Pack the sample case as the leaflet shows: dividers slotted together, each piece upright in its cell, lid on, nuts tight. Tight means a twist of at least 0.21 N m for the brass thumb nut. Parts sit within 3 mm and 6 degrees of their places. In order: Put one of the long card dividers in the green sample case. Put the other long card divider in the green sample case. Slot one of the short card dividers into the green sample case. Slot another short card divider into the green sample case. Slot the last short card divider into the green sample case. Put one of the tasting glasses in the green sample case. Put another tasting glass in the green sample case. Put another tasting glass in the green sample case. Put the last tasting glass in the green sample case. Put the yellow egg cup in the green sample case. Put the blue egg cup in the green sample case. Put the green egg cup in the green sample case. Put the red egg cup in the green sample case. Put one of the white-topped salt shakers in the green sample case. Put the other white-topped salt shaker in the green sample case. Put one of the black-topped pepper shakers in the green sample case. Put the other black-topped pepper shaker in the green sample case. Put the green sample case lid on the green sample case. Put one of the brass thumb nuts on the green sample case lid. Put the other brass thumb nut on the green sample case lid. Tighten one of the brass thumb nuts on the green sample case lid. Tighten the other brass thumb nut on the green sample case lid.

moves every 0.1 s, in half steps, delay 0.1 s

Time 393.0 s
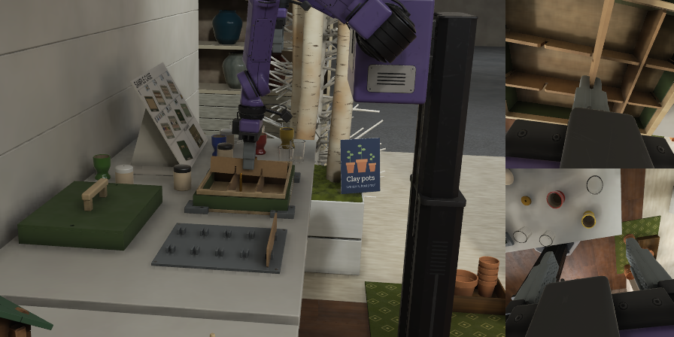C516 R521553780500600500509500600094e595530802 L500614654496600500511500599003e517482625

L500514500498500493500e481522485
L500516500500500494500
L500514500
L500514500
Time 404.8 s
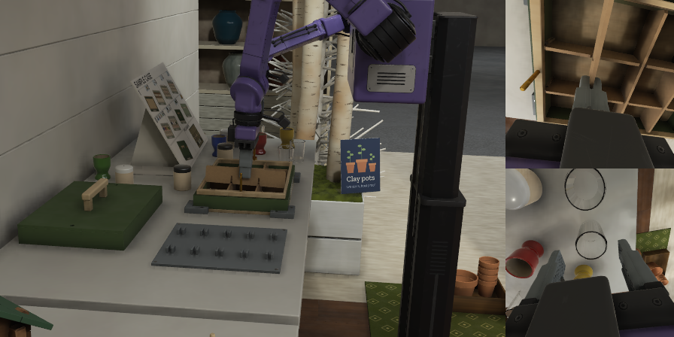C516 R506611788500600500511500599074e583527803 L498615637497600501511500599003e521479629

L500514500
L500514500500500497500
L500514500
L500514500
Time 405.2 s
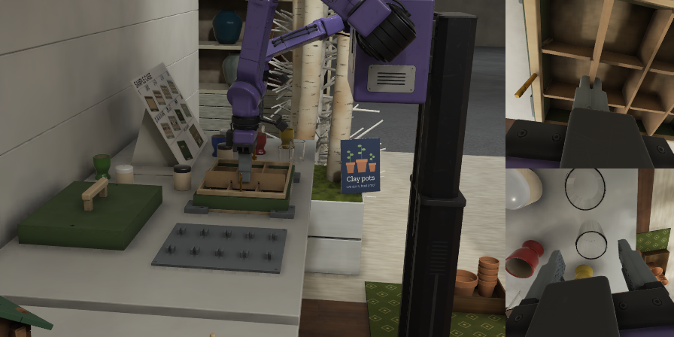C516 R506611788500600500511500599074e583527803 L498618637500600500511500599003e519482629

L500514500
L500514500
L500514500
L500510500
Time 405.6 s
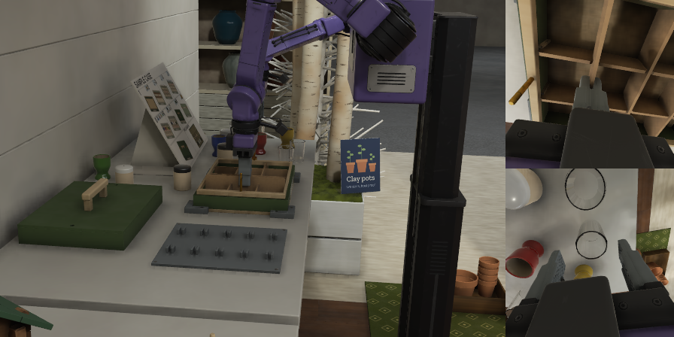C516 R506611788500600500511500599074e583527803 L498620637500600500511500599003e517484629

hold
hold
hold
L501508499
L501516499
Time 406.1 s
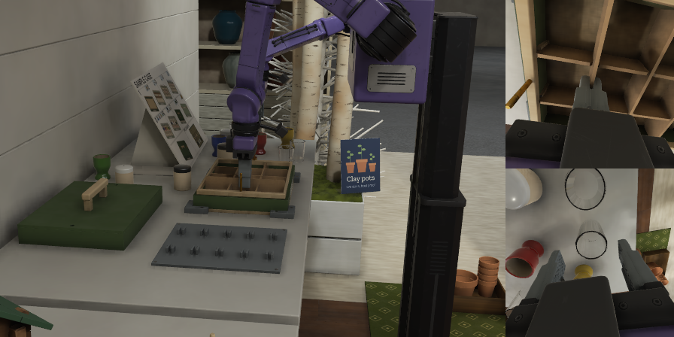C516 R506611788500600500511500599074e583527803 L498621637500600500511500599003e517485630

L500520500
R500504500 L500518500
R499520501 L500512500
R499540504499502501500
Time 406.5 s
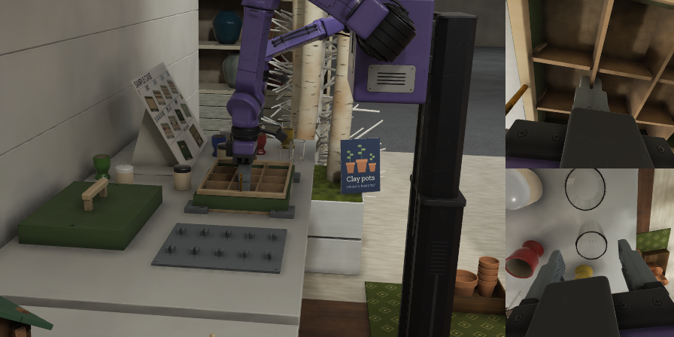C516 R506611788500600500511500599074e583527803 L498624637500600500511500599003e515487630

R499552504 L500506500
R499550501
R500534500500500500500
hold
